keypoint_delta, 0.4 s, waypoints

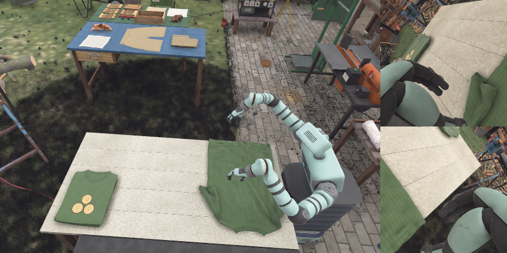R 350 1128 1121, 5 100 2, -99 6 -12, 47, tips 13 10 105, 18 69 105, 3 70 105. L 298 1122 674, -2 100 0, 97 2 -23, 47, tips 13 -11 104, 18 -70 106, 4 -71 105. Base. Camera 1372, 3 73 68, 100 -4 0

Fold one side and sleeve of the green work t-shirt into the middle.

R436574491489503492497499503t500499500i500499500m500498500 L430572521486503508484495496t500501500i500501499m500501501 B500500500
